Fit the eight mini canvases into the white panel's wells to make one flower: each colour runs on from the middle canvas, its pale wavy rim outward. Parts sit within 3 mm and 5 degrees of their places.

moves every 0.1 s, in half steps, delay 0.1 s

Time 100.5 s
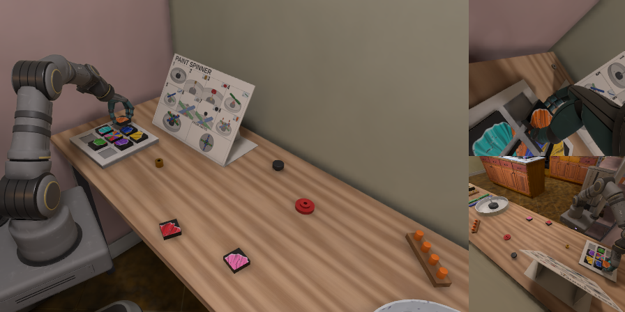C537 R397664527501600491565507576044t512511604i517567605m503568605e386589437

R482514520500508500500
R492512510
R498508504
hold
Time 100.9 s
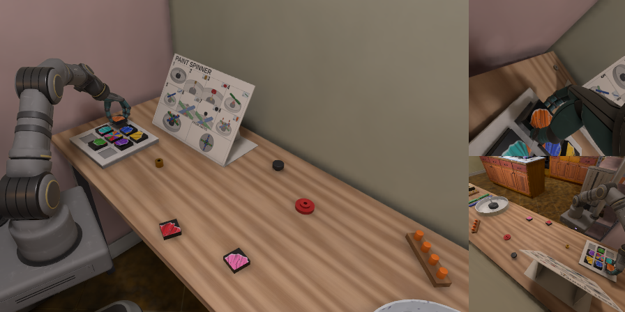C537 R394666531501600491569506572044t512511604i517567605m503568605e384592440

R502502499
hold
hold
hold
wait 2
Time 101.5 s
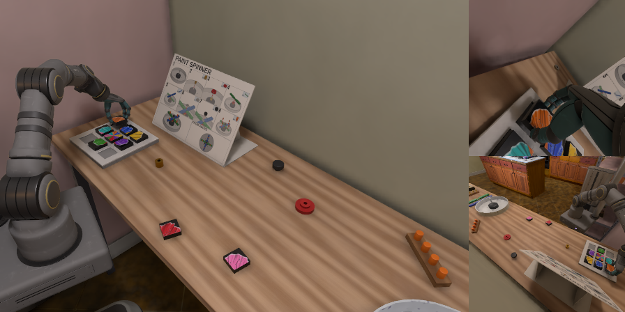C537 R394667531500600491569507572044t512511604i517567605m503568605e384593440

hold
hold
R502498496
hold
hold
R502498499
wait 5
R502506499502502499500
R500514500
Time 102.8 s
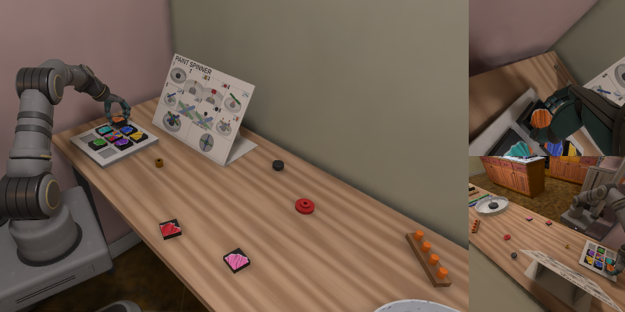C537 R394667531500600491569507572044t512511604i517567605m503568605e384592440

R500520500
R502518499
R503514501503500501500
R502510503506500501500
